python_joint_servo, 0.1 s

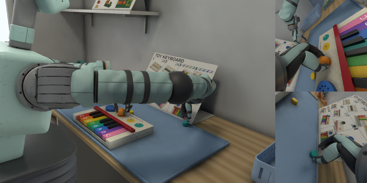R joints 92 49 -84 55 141 -57 -34, 684 -178 49, 0 0 -100, 49 87 0, 34, tips 13 16 104, 18 62 105, 3 63 105. L joints 68 45 -54 117 82 -78 43, 468 12 63, 0 -1 -100, -50 86 -1, 24, tips 13 -19 104, 18 -56 105, 3 -57 105. Torso joints 164. Base. Camera -96 -758 474, 61 72 -32, 77 -64 4
right.servo_j([1.599, 0.853, -1.474, 0.962, 2.455, -0.994, -0.593])
right.gripper.move(0.034)
right.move_thumb(0.013, 0.016, 0.104)
right.move_index(0.018, 0.062, 0.105)
right.move_middle(0.003, 0.063, 0.105)
left.servo_j([1.194, 0.780, -0.936, 2.040, 1.425, -1.369, 0.749])
left.gripper.move(0.024)
left.move_thumb(0.013, -0.019, 0.104)
left.move_index(0.018, -0.056, 0.105)
left.move_middle(0.003, -0.057, 0.105)
torso.move(0.164)
base.move(0.000, 0.000, 0.000)

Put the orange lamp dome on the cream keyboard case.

right.gripper.move(0.033)
right.move_middle(0.003, 0.062, 0.106)
left.servo_j([1.193, 0.779, -0.937, 2.041, 1.419, -1.371, 0.750])
left.gripper.move(0.009)
left.move_thumb(0.014, -0.031, 0.102)
left.move_index(0.018, -0.049, 0.103)
left.move_middle(0.004, -0.053, 0.104)
